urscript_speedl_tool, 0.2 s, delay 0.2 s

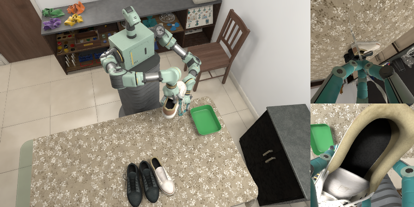R 74 1038 660, -1 100 -1, -95 -1 31, 88, tips 0 -64 146, 39 32 150, -29 30 145. L 164 1267 687, -21 75 -63, 96 3 -28, 0, tips 0 6 148, 4 -3 148, -6 -3 148. Base. Camera 1564, -1 85 52, 100 1 0

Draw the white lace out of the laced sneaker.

speedl(in_tool([-0.003, -0.001, -0.001, 0.00, 0.00, 0.00]), a=5) # right
rq_move(124) # right
set_thumb([0.000, 0.000, 0.000]) # right
set_index([0.000, 0.000, 0.000]) # right
set_middle([0.000, 0.000, 0.000]) # right
speedl(in_tool([-0.132, 0.013, 0.000, 0.64, -0.70, -1.59]), a=5) # left
rq_move(181) # left
set_thumb([0.000, 0.000, 0.000]) # left
set_index([0.000, 0.000, 0.000]) # left
set_middle([0.000, 0.000, 0.000]) # left
set_base([0.000, 0.000, 0.00])
